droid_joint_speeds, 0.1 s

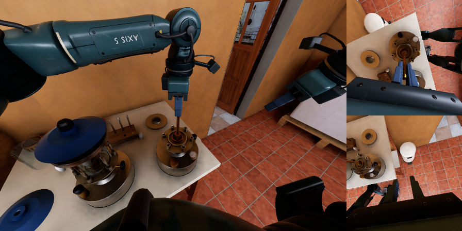R joints 109 100 -71 130 -75 96 18, 317 -378 291, 42 12 -90, 26 -97 -1, 31. L joints 111 -3 -87 78 -70 95 -26, 391 -103 264, 0 0 -100, -94 33 0, 9. Torso joints 350. Base. Camera 112 -20 488, 75 -18 -64, -23 -97 0

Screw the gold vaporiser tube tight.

[0.00, 0.01, 0.01, 0.01, 0.01, 0.00, 0.00, 0.72, -0.15, -0.01, 0.19, 0.01, -0.18, 0.15, -1.99, 1.00, 0.000, 0.000, 0.000, 0.00]
